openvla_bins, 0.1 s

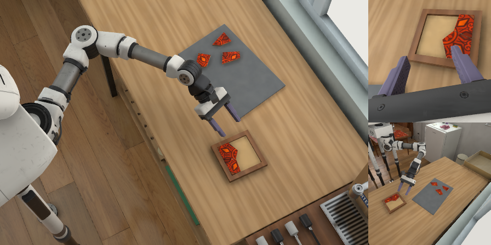R 148 11 1821, 59 75 30, -68 66 -31, 63. Camera 1716, -1 -44 -90

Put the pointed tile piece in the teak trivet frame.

128 116 132 128 122 115 147
